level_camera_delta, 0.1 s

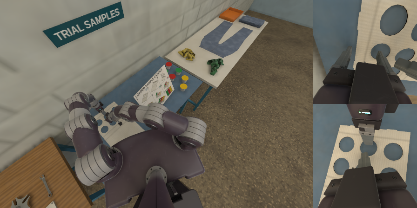R -425 869 337, -61 75 26, 39 0 92, 0. L -500 889 403, 1 100 -1, 74 -1 -67, 76. Base. Camera 919, 0 88 48, 100 0 0

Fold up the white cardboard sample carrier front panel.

R500503500 L499505502 B500500500
